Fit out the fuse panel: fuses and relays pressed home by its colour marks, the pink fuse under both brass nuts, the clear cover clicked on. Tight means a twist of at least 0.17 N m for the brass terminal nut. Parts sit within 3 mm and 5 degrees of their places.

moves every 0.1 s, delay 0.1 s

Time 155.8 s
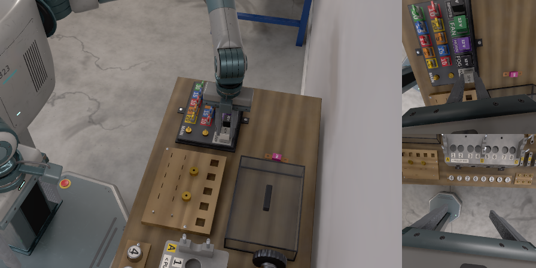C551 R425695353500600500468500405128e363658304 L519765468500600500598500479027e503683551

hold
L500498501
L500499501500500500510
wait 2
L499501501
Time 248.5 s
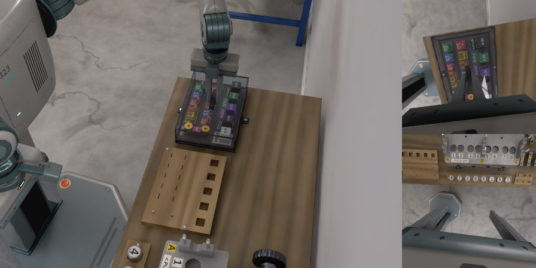C551 R425695353500600500468500405128e363659304 L511758495500600501598500478018e491663573

L499501501
hold
L499500501
L499494501
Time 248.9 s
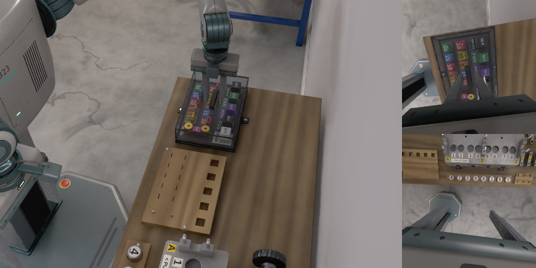C551 R425695353500600500468500405128e363659304 L511758495500600501598500478035e491663573

L499485501e498491500
L499471501e495484502
L499459501e493479502
L499446500e491476503
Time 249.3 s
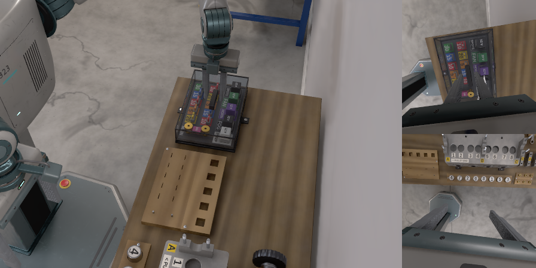C551 R425695353500600500468500405128e363659304 L511753495500600500598500478035e491661573

L499438500e490473502
L497436501e489473503
L493440502500500501506e488474504
L483455504
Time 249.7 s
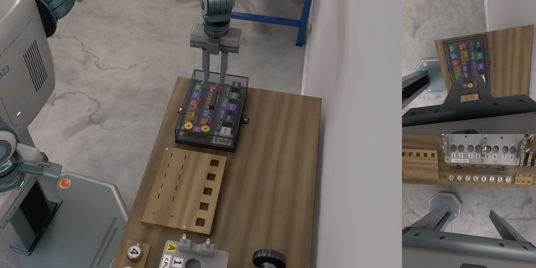C551 R425695353500600500468500405128e363659304 L511735495500600500598500478035e487653575

L475471507
L473486507
L477494507
L485498504
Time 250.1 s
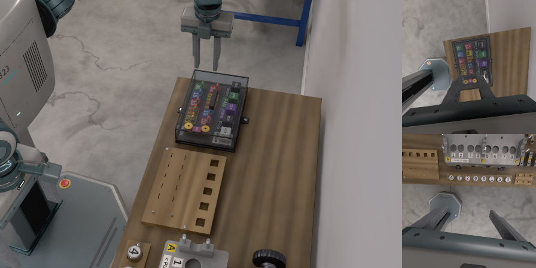C551 R425695353500600500468500405128e363659304 L504725496500600500598500478041e483648578

hold
hold
hold
hold
